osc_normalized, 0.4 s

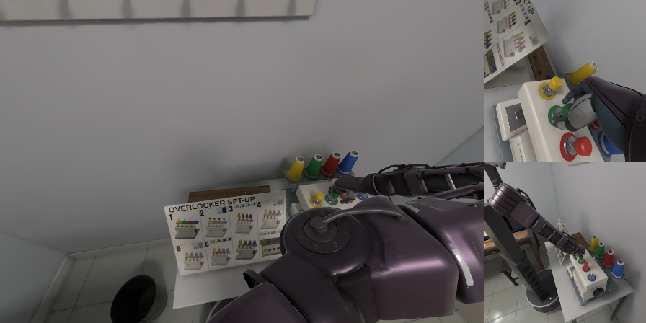R 85 -514 250, 0 0 -100, 100 -4 0, 17, tips 15 19 104, 13 61 105, 6 36 63, -8 34 56, -18 33 50. Base. Head -45 46. Camera 106 -59 751, 49 -49 -72, -71 -71 0

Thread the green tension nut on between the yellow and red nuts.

[0.061, -0.216, -0.010, 0.000, 0.000, 0.000, 0.56, -0.006, -0.004, -0.001, 0.000, 0.000, 0.000, 0.000, 0.000, 0.000, 0.000, 0.000, 0.000, 0.000, 0.000, 0.000, 0.000, 0.000, 0.000, 0.000, 0.000]
